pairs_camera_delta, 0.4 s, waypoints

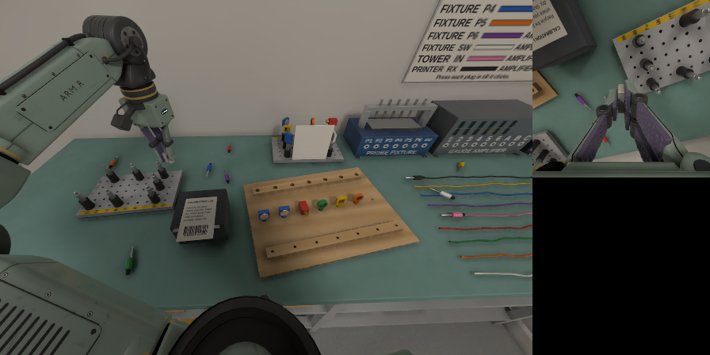R -259 -64 510, 0 71 70, -96 -19 20, 7. Base. Camera 452, 0 -71 -70

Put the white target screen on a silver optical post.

position x=-158 y=-15 z=+5 rotation rx=+0.2 ry=-11.7 rz=-11.1 grip=-7 | base forward=+0 left=+0 turn_left=+0.0
